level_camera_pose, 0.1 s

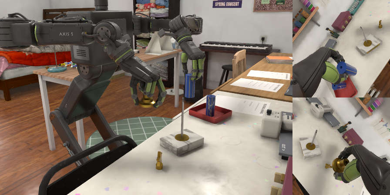R -1 250 700, 1 100 0, 97 0 -25, 43, tips 15 16 124, 23 74 125, 6 73 126, -10 43 56, -22 42 50. L 175 251 1001, 0 100 1, -52 -1 86, 32, tips 15 -21 124, 24 -68 125, 7 -69 125, -10 -41 57, -21 -40 52. Base. Camera 1211, -1 32 95, 100 2 0
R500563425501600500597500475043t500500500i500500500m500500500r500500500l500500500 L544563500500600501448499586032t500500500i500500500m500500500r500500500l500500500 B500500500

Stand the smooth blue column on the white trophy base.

R500563425501600500597500475028t500511499i500495500m500494498 L542551495500600501451499587017t501488498i499507498m500505498r499499499l500499499
